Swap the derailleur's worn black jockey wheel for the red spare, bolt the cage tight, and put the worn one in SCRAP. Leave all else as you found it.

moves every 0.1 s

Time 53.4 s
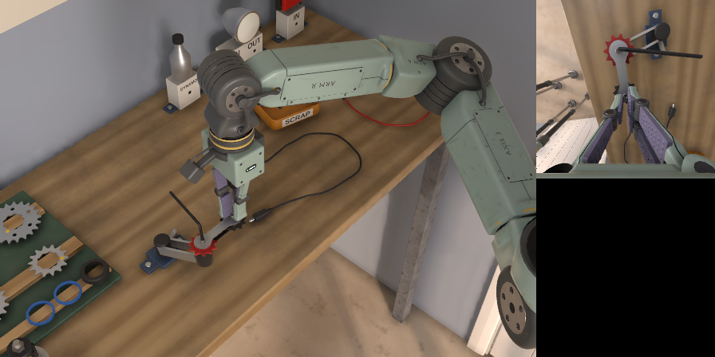C546 R484709433500600500430500571006e566670463

R497501501500442500500e500498499
R497501501500442500500e498502500
R497501500500442500500e498499499
R497501499500442500500
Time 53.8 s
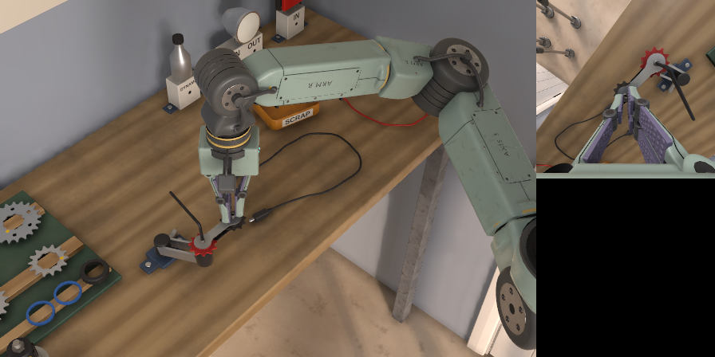C546 R483709433500600500400500503006e565670463

R497501498500443500500e497499499
R497501498500442500500e498498499
R498501497500442500500
R498501497500442500500e498500499
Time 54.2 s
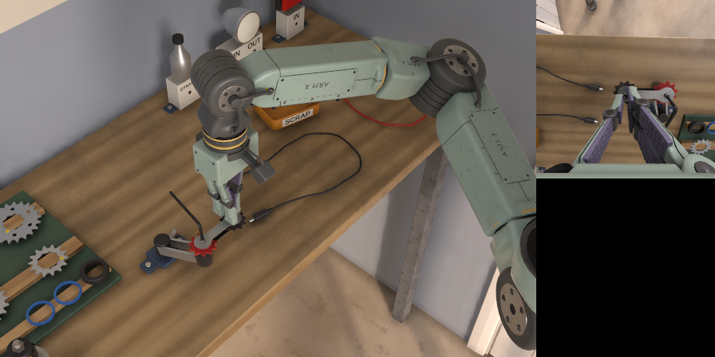C546 R481709433500600500441500419006e563671462

R499501497500443500500
R500501497500448500500
R500501498500467499500e497506501
R500501499500488499500
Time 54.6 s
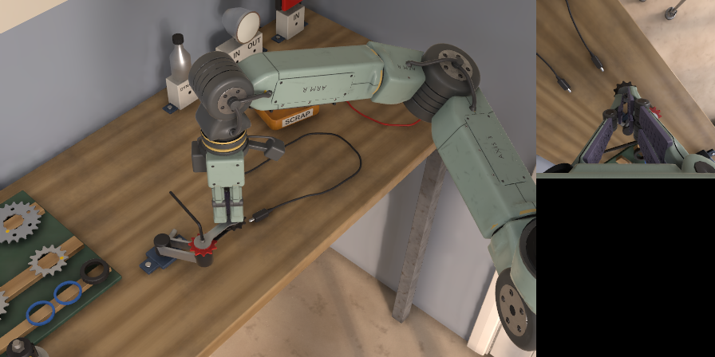C546 R481709431500600500506500400006e562673462

hold
hold
R500501501500524500510
R501501503500548500508
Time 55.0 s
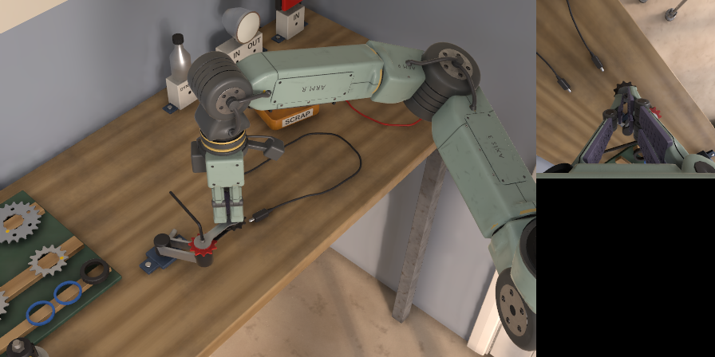C546 R481709432500600500497500400007e562671462

R501501503500558500500
R501501503500558500500
R502499502500558501500
R503499502500557501500e510480495
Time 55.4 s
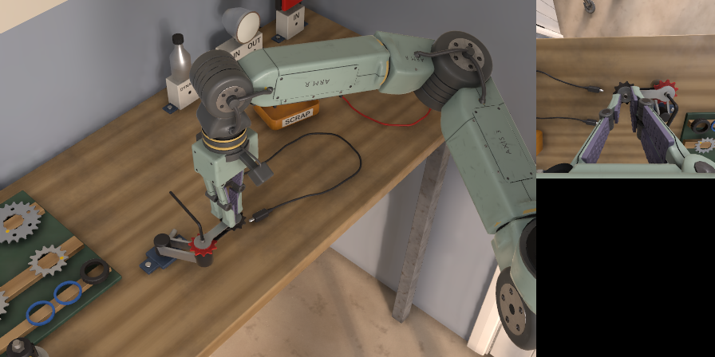C546 R482709433500600500422500437015e566665461

R503500501500558500500e508485496
R503500501500557500500e504495499
R503500500500557500500e503500501
R503500500500556500500e503500501
